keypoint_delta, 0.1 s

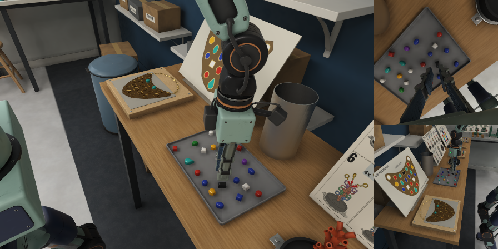R 89 427 369, 0 100 1, 3 1 -100, 18. Base. Camera 489, 1 63 77, 100 -2 0

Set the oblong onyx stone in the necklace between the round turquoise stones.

R502513495504500498500499497 B500500500
